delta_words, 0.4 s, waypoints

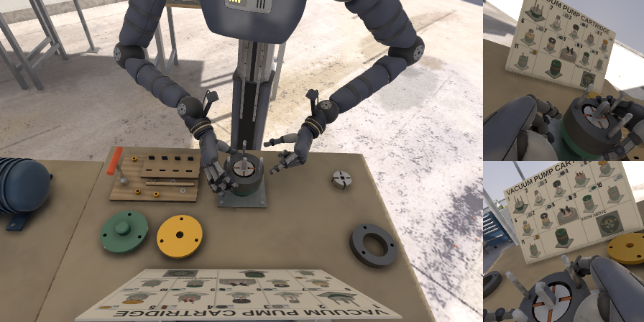R 29 563 466, 84 51 -21, -24 1 -97, 96, tips -7 -10 118, 21 105 122, 2 103 123, -13 124 110, -29 120 90. L 121 563 518, -88 47 -9, -10 0 99, 62, tips 15 5 124, 15 -99 125, 7 -44 74, -10 -40 66, -21 -39 59. Base. Camera 1490, 5 75 66, 100 -6 0

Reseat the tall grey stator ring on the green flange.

R right 3 up 2 away 1 tipnear 1 close 12t505516504i500488502m501490501r500501499l500500500 L left 15 down 6 near 6 tipaway 0t500500500i500500500m500500500r500500500l500500500 B500500500
